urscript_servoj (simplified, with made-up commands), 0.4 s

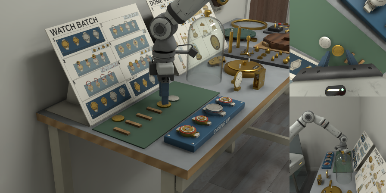R joints -32 46 88 0 46 -25, 571 319 34, -1 -1 -100, -84 54 1, 52. Torso joints 530. Camera -326 1073 565, 73 -55 -41, -61 -80 -1
servoj([-0.5577, 0.8051, 1.5430, -0.0002, 0.8055, -0.4380])
rq_move(135)
set_torso([0.530])

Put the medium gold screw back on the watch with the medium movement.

servoj([-0.5573, 0.8218, 1.5471, -0.0006, 0.7842, -0.4355])
